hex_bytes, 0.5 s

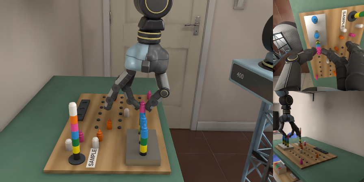R 29 291 604, -4 100 0, -99 -4 14, 11, tips 0 -17 174, 30 95 176, 0 17 177, -30 95 176. Camera 425, 1 39 92, 100 -3 0

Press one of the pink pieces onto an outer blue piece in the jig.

7F88027F1800800800DE78006EE85B8008137F58009888A38008107F2
